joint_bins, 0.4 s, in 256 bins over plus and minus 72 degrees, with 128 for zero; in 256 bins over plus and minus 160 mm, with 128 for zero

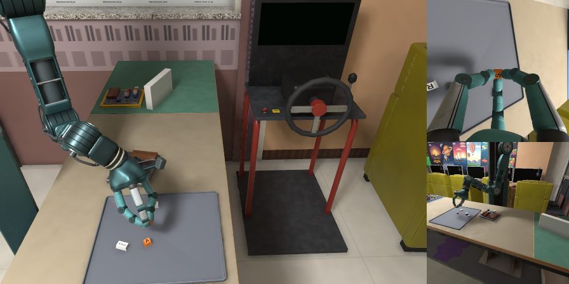R joints 92 7 111 37 -97 70, 131 -437 884, -2 -57 -82, -95 -25 20, 10, tips 0 -15 152, 14 8 153, -7 4 152. Torso joints 697. Base. Camera -61 -949 1495, 50 64 -58, 79 -62 1

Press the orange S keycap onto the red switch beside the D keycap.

109 120 137 109 116 81 0 128 128 128 128 128 128 127 128 129 128 128 128 128
